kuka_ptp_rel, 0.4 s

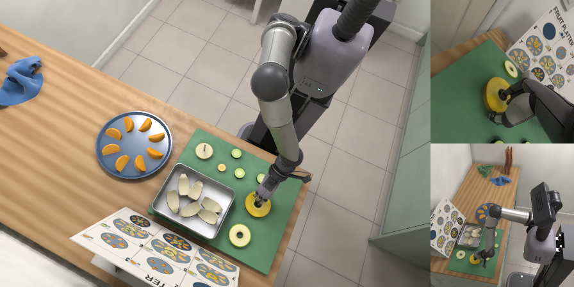R joints 114 -5 34 110 56 54 -35, 449 21 23, 2 0 -100, 97 -22 2, 17, tips 13 18 104, 13 59 105, 5 36 62, -8 34 56. Torso joints 827. Base. Camera 801 -94 1016, -42 -11 -90, -44 89 10

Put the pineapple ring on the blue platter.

PTP_REL {A1 1.62, A2 0.40, A3 0.66, A4 0.86, A5 1.25, A6 -0.15, A7 -0.91}
GRIP(0.4)
SET_thumb({thumb_x 1.7, thumb_y 10.7, thumb_z -2.2})
SET_index({index_x 1.2, index_y -9.2, index_z -3.1})
SET_middle({middle_x 0.1, middle_y 0.6, middle_z -5.1})
SET_ring({ring_x 0.7, ring_y 0.1, ring_z -4.0})
